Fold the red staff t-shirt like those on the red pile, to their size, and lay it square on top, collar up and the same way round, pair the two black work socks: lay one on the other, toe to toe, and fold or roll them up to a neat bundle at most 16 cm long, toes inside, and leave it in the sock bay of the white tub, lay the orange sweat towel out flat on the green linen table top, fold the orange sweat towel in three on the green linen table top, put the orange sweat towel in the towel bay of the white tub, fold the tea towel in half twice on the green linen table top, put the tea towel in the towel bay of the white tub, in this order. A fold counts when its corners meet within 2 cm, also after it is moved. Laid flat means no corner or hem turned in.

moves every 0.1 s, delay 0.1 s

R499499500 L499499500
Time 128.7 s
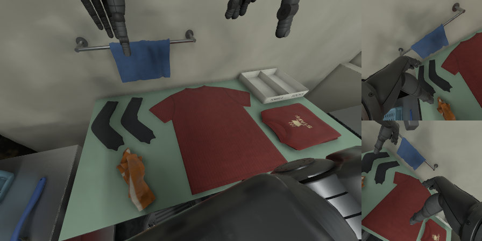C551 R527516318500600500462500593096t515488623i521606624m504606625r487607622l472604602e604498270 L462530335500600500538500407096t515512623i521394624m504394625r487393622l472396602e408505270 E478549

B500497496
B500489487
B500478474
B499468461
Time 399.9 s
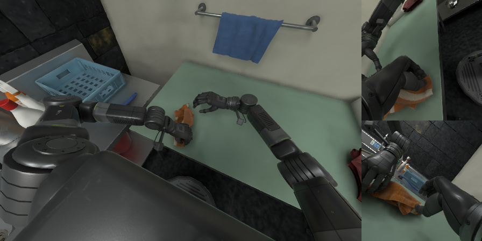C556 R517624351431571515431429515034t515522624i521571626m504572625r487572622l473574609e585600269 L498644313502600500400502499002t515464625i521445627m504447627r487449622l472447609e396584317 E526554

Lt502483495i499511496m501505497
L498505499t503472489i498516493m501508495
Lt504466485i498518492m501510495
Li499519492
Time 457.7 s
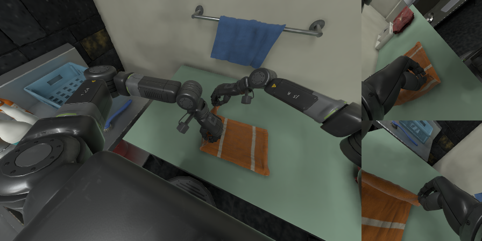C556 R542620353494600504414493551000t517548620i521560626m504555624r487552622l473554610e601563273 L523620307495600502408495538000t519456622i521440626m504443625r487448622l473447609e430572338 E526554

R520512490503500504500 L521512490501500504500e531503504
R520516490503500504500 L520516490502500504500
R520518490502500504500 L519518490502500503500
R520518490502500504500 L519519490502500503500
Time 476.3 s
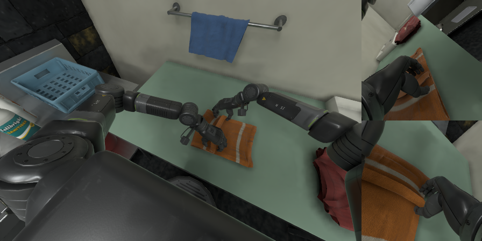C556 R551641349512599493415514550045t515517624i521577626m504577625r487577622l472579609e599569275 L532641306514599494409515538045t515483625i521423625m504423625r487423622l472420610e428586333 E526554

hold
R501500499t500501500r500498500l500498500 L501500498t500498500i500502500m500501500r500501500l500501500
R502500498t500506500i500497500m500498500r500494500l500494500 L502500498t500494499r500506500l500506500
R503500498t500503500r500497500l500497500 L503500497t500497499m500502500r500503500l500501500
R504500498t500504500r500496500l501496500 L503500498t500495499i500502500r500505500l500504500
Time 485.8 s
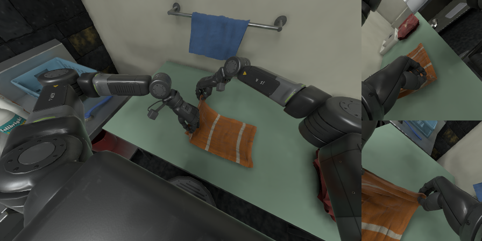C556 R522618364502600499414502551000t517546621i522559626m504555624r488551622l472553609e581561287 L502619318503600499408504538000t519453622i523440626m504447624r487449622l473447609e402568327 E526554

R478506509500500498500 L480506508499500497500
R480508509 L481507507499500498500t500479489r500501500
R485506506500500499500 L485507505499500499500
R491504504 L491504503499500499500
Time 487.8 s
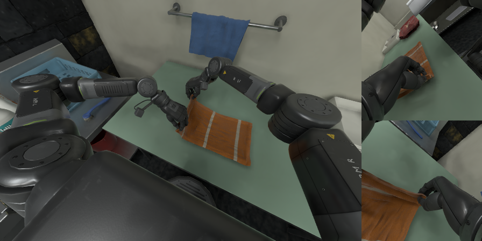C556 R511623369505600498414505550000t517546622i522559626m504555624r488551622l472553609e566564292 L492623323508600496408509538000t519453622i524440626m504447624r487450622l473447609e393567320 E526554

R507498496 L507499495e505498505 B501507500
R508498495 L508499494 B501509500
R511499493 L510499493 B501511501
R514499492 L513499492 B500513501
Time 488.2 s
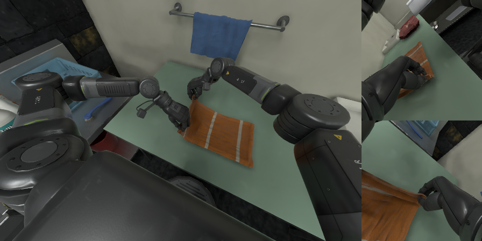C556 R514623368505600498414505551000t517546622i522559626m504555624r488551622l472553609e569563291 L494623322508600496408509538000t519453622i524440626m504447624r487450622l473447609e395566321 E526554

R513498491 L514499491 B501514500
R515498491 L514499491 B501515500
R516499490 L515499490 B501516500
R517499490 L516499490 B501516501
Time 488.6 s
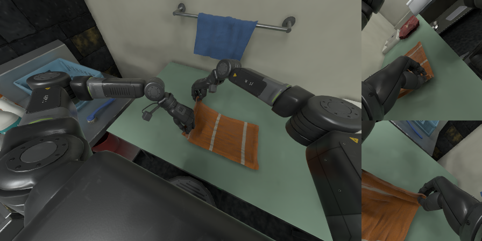C556 R519623365505600498414505551000t517546622i522559626m504555624r488551622l472553609e576563289 L500623319508600496408509538000t519453622i524440626m504447624r487450622l473447609e399568324 E526554

R515498490 L516498490 B501515501
R515498491 L516498490 B501515501
R515499491 L515499490 B501515500
R514499491 L513499491 B501514500
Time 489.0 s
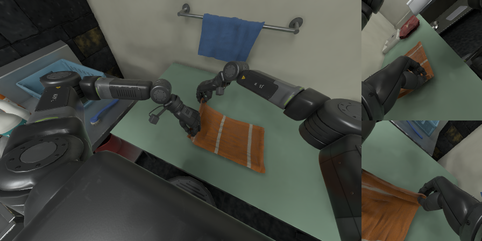C556 R525623361505600498414505550000t517546622i522559626m504555624r488551622l472553609e583562286 L506623315508600496408509538000t519453622i524440626m504447624r487450622l473447609e404570327 E526554

R512499493500501500500 L511499492 B501512500
R510498493 L510499493 B501510500
R509498494 L509499494 B500508500
R508499495 L507499495 B500506500
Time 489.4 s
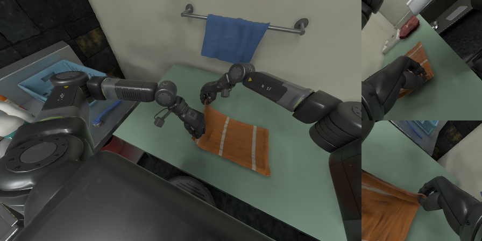C556 R529623359505600498414505551000t517546622i522559626m504555624r488551622l472553609e587562284 L509623313508600496408509538000t519453622i524440626m504447624r487450622l473447609e408571329 E526554

L504499496 B500504500
hold
R501499499
hold
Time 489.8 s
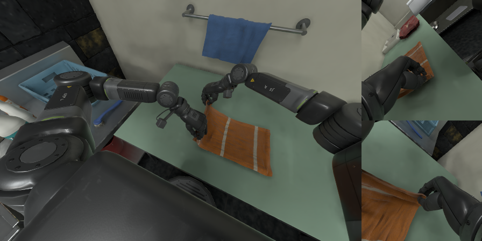C556 R531623358505600498414505551000t517546622i522559626m504555624r488551622l472553609e589562283 L511623312508600496408509538000t519453622i524440626m504447624r487450622l473447609e409572330 E526554

hold
hold
hold
R500500499 L499501500
R499503500 L498503501
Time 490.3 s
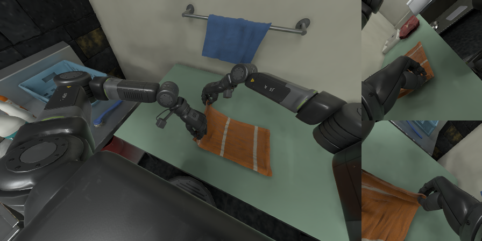C556 R531623358504600498414505551000t517546622i522559626m504555624r488551622l472553609e589562283 L511623312508600496408509538000t519453622i524440626m504447624r487450622l473447609e409572330 E526554

R498507501 L496507502
R497510502 L494510504
R497513503500500499500 L492513505
R496514503 L491514506500500499500
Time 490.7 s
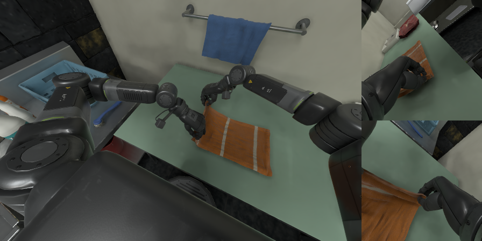C556 R530625359504600498414505551000t517546622i522559626m504555624r488551622l472553609e587564283 L510625313508600496408509538000t519453622i524440626m504447624r487450622l473447609e408572329 E526554

R496515503 L492514506
R496515503499500499500 L492515506
R496515503 L492515506500500499500
R495515503 L491516506
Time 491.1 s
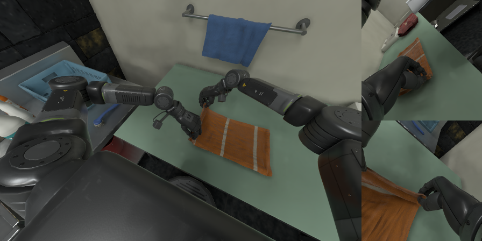C556 R528631361506600497414506551000t517546621i522559626m504555624r488551622l472553609e584567285 L506631316509600496408510538000t519453622i524440626m504447624r487450622l473447609e405574327 E526554

R495515503 L491515505500500499500
R495514503500500499500 L492515505500500498500
R496514503 L492514505499500498500
R496512503 L493513505499500498500
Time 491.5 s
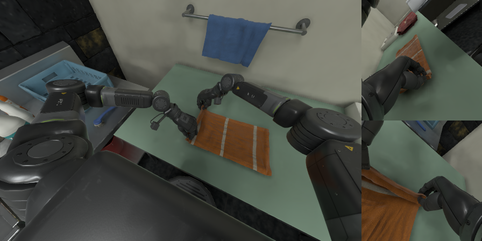C556 R526638362506600496414508551000t517546621i522559626m504555624r488551622l472553609e579571286 L503637319511599496408512538000t519453622i524440626m504447624r487450622l473447609e402575325 E526554

R497509502 L495510503
R498505500500500499500 L497506501
hold
R500500499 L500500499
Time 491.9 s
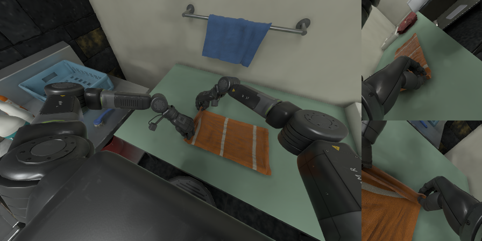C556 R525642363507600496414508551000t517546621i522559626m504555624r488551622l472553609e575573287 L501642320513599495408514538000t519453622i524440626m504447624r487450622l473447609e401577323 E526554

hold
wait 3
R500499499
R500499500500500501500t502520490 Lt500480489
R498499501t501514494i498485495m500497499r500502500l500502500 L500499499t499487494i497516494m500503498r500498500l500498500
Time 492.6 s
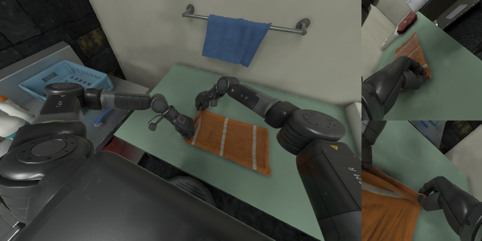C556 R525642363508600496414509551000t517546621i522559626m504555624r488551622l472553609e575573287 L501642321513599495408514538000t519453622i524440626m504447624r487450622l473447609e400577323 E526554

R497499501t499500500i498494498m500501500r500506500l500506500 L499499499500500501500t497501500i497508497m500499500r500495500l500495500
R495499502t498490502i499499499m500504501r500507499l500506500 L498499499501500501500t496512503i498502499m500494501r500493500l499492500
R495499502501500501500t498489503r500506500l500506500 L498499500501500502500t497512503m500495501r500494500l500494500
R494499502t499485503i499503499m500507501r500507500l500507500 L497498500t497515502i499497499m500492501r500493500l500493500
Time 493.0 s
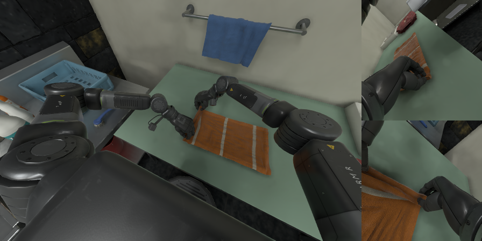C556 R523642364507600495414508551002t515541623i521558626m504557625r488557621l472559609e573573288 L500642321512599495408513538002t516459623i521442625m504443625r487444622l472441609e400577323 E526554

R495499502i500503500m500504501r500504500l500504500 L497498500t499506501i500498500m500498501r500497500l500497500
R494499502501500501500t500488500i500506500m500505500r500505500l500505500 L496498500501500501500t500506500i500494500m500495500r500494500l500494500
R493499502t500492500i500502500m500501500r500502500l500502500 L496499501501500502500t501501500i500497501m500498500r500497500l500498500
R492499503501500501500t500490500i500505500m500504500r500505500l500505500 L494499502501500502500t501504499i500494500m500495499r500494500l500495500
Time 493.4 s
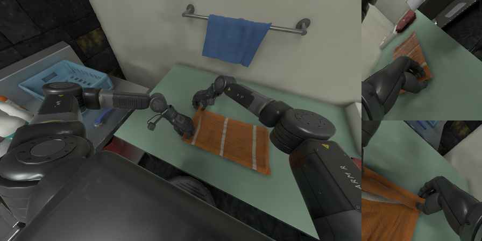C556 R521642366506600496414507551021t515527624i521563625m504563625r488563621l472565609e571574288 L499642321510599496408511538017t515470625i521438625m504438625r487437622l472435609e400576323 E526554

R492498503501500502500t500494500 L493499502501500502500t500501500i500498500m500498500r500498500l500498500
R492498503t501494499i500505500m500505500r500505500l500505500 L493498502t500505500i500495500m500495500r500495500l500495500
R494498502501500502500i500504500m500504500r500504500l500504500 L494497502501500502500t500503500i500498500m500498500r500498500l500497500
R497496500t501499500 L497496501501500502500t500504500i500496500m500496500r500496500l500496500
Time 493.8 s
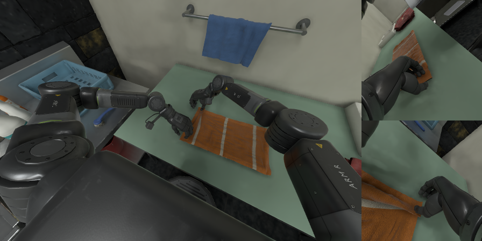C556 R518642367504600497414505551034t515518624i521568625m504568625r488569621l472570609e568574289 L496642322508600497408508538025t515473624i521433626m504433625r487432622l472431609e398575322 E526554

R501494499502500502500t500504500 L499494500501500503500
R503489497t500506501 L503490498501500503500
R505485495501500502500 L505486497502500504500
R506481493501500501500 L508482496
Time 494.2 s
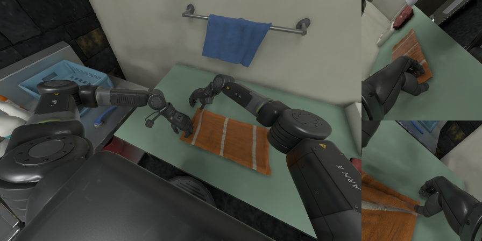C556 R518639367502600499414502551033t515522624i521570625m504570625r488570621l472572609e569574289 L495639323504600498408504538031t515476624i521430625m504430625r487430622l472428609e399574323 E526554

R508480493501500501500 L508481495501500503500e507491508
R506484494501500501500 L507484496501500502500e506494506
R505489495 L505489497e505497504
R502494497 Le502500501
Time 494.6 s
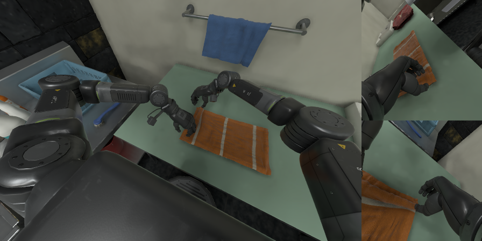C556 R520633365500600500414500551031t515523625i521570625m504570625r488570621l472572609e576570287 L498633322500600500408500538031t515476624i521430625m504430625r487430622l472428609e401571325 E526554

hold
hold
L500499499500500501500
hold
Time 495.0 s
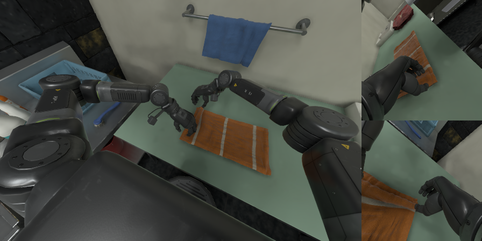C556 R520632365500600500414500551031t515523625i521570625m504570625r488570621l472572609e577570287 L498633322500600500408500538031t515476624i521430625m504430625r487430622l472428609e401571326 E526554

hold
hold
R502500498t500499500i500501501m500501500r500501500l501501500 L502501497t500501500i500499500m500499500r500499500l500499500
R504503497t500498500i500502501m500503500r500502500l501503500 L504503496500500499500t500502500i500498500m500498500r500498500l500498500
R507507495500500501500t500497500i500503500m500503500r500503500l500503500 L508506494t500504500i500497500m500497500r500497500l500497500
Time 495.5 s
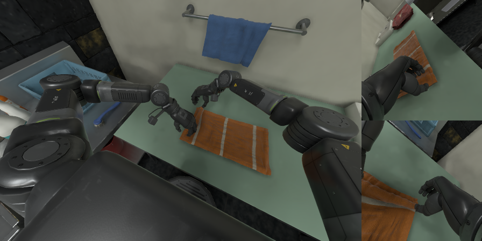C556 R520632365500600500414500551032t515523625i521570625m504570625r488571621l472572609e577570287 L498633322500600500408500538031t515476624i521430625m504430625r487429622l472428609e402571326 E526554

R509509494501500501500t500499500i500501500m500501500r500501500l500501500 L510508494500500498500t500502500i500498500m500498500
R509510494501500501500t500496500i500504500m500504500r500504500l500504500 L512510493t500504500i500496500m500496500r500496500l500496500
R509510494501500501500t500499500i500501500m500501500r500501500l500502500 L511510494499500499500t500502500i500498500m500498500r500498500l500498500
R507509495t500496500i500503500m500504500r500504500l500504500 L509508494499500499500t500504500i500497500m500497500r500497500l500497500
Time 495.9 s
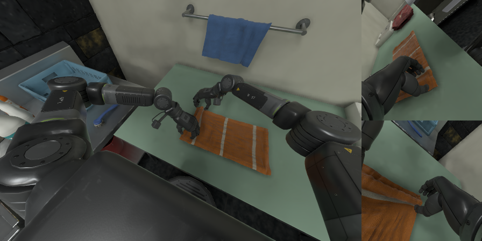C556 R524636363499600501414499551039t515520625i521574626m504574626r487575622l473577609e580572285 L502637319502600500408502538039t515480624i521425626m504426625r487425622l472423609e404574327 E526554

R505506496l500502500 L506506496
R503507497r500502500 L503507497
R502510498 L501510498
R501511498 L500511498
